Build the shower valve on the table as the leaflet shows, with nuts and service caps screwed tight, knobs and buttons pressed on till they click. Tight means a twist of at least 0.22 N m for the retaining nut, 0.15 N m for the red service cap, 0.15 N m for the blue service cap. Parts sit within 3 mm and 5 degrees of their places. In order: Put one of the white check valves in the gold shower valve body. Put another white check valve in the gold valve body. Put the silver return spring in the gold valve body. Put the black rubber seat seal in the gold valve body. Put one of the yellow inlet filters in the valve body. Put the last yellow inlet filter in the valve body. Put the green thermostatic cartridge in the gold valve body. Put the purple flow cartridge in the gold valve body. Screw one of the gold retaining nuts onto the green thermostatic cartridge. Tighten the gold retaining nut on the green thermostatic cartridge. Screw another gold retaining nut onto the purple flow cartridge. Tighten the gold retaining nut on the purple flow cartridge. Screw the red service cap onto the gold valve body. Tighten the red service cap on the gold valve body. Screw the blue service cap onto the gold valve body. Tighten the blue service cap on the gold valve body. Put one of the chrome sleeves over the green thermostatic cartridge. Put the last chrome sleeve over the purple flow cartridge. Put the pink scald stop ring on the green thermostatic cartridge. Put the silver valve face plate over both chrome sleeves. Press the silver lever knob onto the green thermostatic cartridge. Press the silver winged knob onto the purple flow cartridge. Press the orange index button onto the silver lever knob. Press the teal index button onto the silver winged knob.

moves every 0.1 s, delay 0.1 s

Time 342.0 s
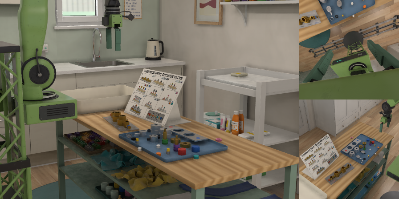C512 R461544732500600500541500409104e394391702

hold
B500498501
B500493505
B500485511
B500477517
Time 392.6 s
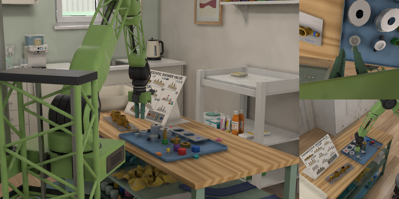C512 R490638778500600501582500443022e476472724

R525500444499507500500
R525500444499506500500
R525500443499506500500
R526500443500506500500
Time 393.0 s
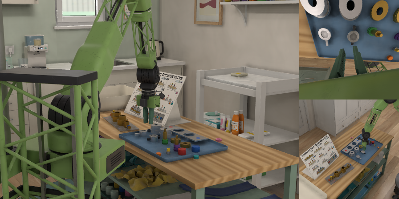C512 R501638754500600500576500435022e487466715

R526501444500505500500
R525501444499505500500
R524504445499505500500
R523509447499505500500
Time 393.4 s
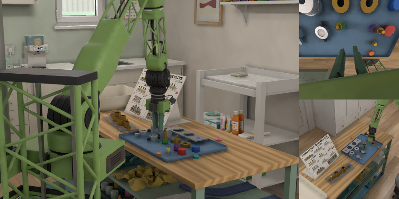C512 R512639730500600501570500429022e501463705

R519517457499504500500
R514522469500503500500
R508522483500502500500
R503519494
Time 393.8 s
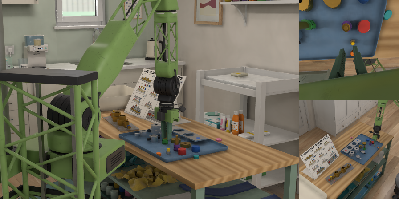C512 R520646713500600501566500425022e513469703

R500512500
hold
hold
hold
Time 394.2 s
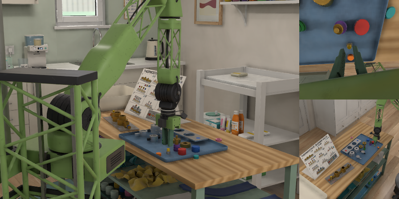C512 R520650712500600500566500425022e515472705

R501508501
R502516501
R502517501
R500511500
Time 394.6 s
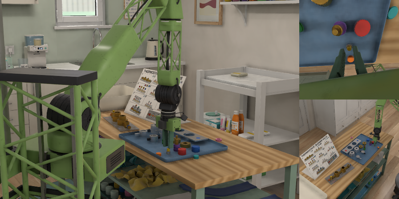C512 R521655713500600500566500425022e518477708

hold
R500502500
hold
R500500500500500500484
